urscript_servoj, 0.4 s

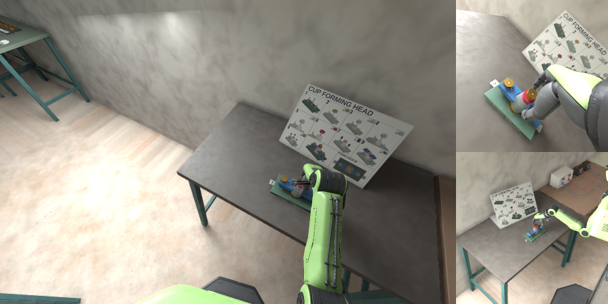R joints 11 1 100 -74 2, 546 -163 111, 0 0 -100, 100 -3 0, 34, tips 15 14 125, 16 83 125, 6 43 74, -10 40 66. Torso joints 818. Base. Camera 124 19 767, 60 15 -78, 25 -97 0
servoj([0.1948, 0.0186, 1.7381, -1.2872, 0.0283])
rq_move(166)
set_thumb([0.015, 0.014, 0.125])
set_index([0.016, 0.083, 0.125])
set_middle([0.006, 0.043, 0.074])
set_ring([-0.010, 0.040, 0.066])
set_torso([0.818])
set_base([0.000, 0.000, 0.0000])

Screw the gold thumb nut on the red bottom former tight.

servoj([0.2042, 0.0422, 1.7216, -1.2822, 0.0657])
rq_move(178)
set_index([0.016, 0.073, 0.125])
set_middle([0.006, 0.043, 0.073])
set_base([0.000, 0.000, -0.0002])
